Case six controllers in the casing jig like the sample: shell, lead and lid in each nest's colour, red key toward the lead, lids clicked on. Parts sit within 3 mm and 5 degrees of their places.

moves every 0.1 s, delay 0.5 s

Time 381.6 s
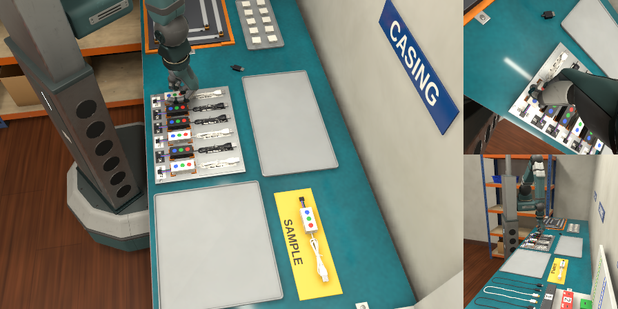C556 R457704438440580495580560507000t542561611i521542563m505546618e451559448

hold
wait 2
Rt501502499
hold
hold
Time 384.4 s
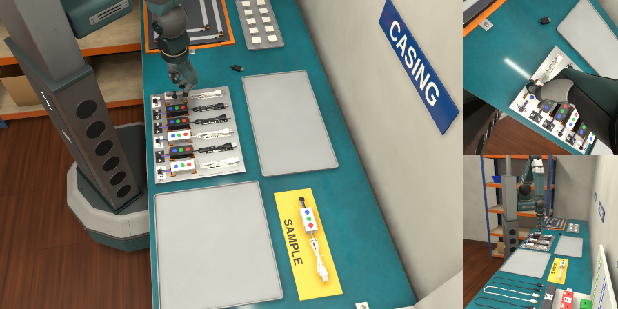C556 R457698437440580495580560507000t552563607i521542563m505545617e446555451

Rt497469504
Rt499477501
hold
hold
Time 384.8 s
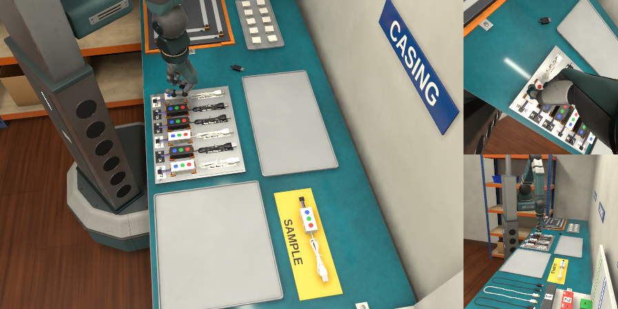C556 R457698437440580495580560507000t539546619i521542563m505538607e446555451

hold
hold
R495503508500515500500
R489506516500530500500
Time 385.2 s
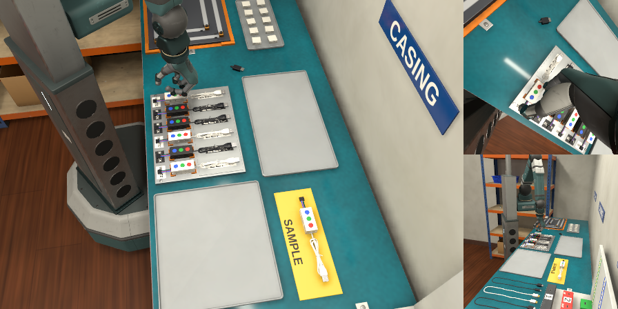C556 R457698437440580495580560507011t536513624i521542563m505536601e446555451

R487508520500536500500
R488508520500534500500
R492508512500521500500
R497509504500508500500
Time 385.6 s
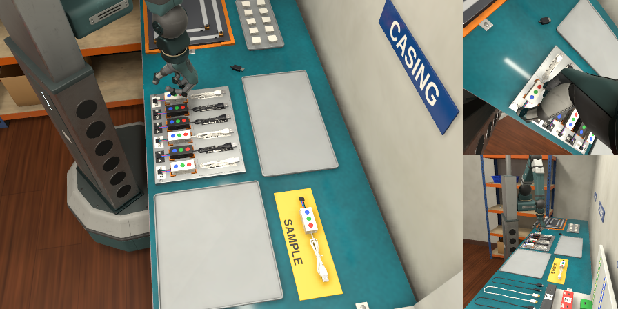C556 R457699439440580500580560500012t536512624i521542563m505536601e446555451

R500509501
R500509500
R499510501m501502501
R498512501m501507504
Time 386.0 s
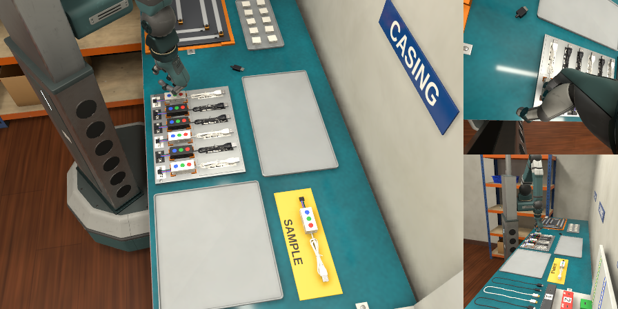C556 R452702447446580527572560465012t536512624i521542563m505536601e447556449

R497511502m500512508
Rm499515510
R496509501m498515511
Rm499515512
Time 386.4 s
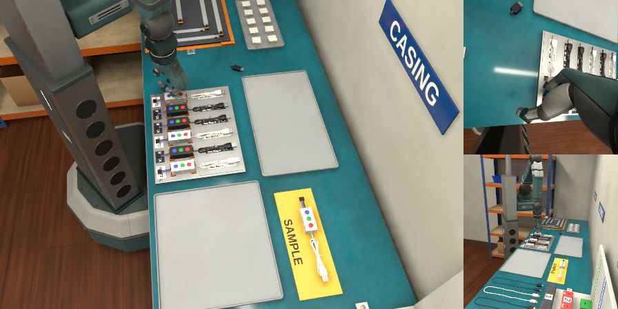C556 R453705447448581526572559463010t536511624i521542563m505531597e449558448

Rm500516513
hold
Rm502516511
Rm499515509
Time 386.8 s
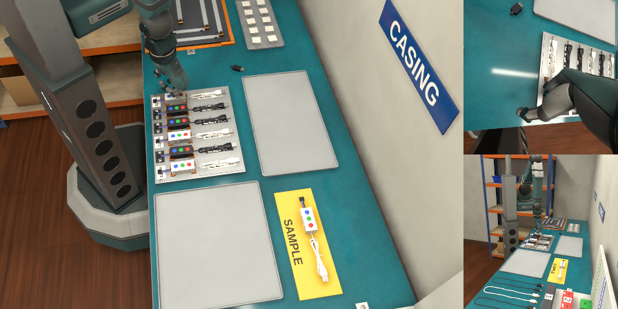C556 R453705447449583525573556462010t536512624i521542563m505531596e449558448

Rm498515507
R498506500m499515506
R497500499m498514506
R498495497m497514507
